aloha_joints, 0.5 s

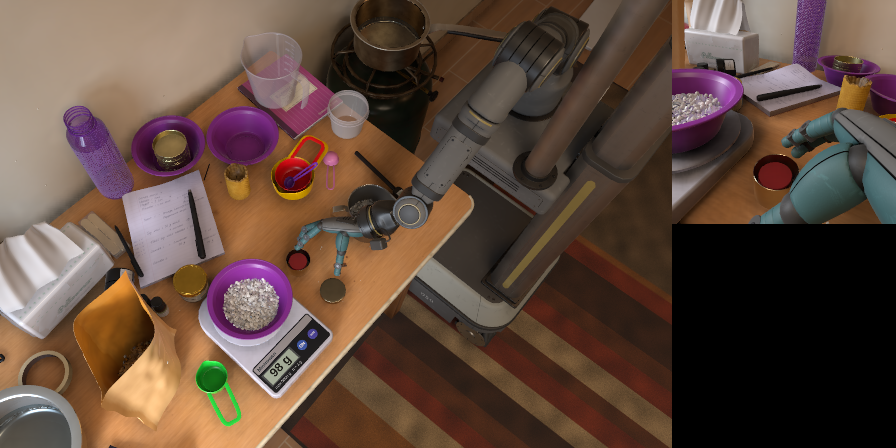R joints -97 49 -8 94 81 -32 9, 147 580 70, -5 66 -75, 99 11 4, 79, tips 12 -7 104, 18 85 105, 3 85 105. Torso joints 503. Camera -147 922 1121, 27 -36 -89, -75 -66 4
[-1.693, 0.854, -0.134, 1.643, 1.421, -0.550, 0.158, 0.98, 0.012, -0.007, 0.104, 0.018, 0.085, 0.105, 0.003, 0.085, 0.105, 0.503]

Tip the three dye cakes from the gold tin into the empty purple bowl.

[-1.698, 0.972, -0.070, 1.461, 1.755, -0.859, 0.155, 0.98, 0.013, -0.006, 0.105, 0.018, 0.085, 0.105, 0.003, 0.086, 0.105, 0.503]
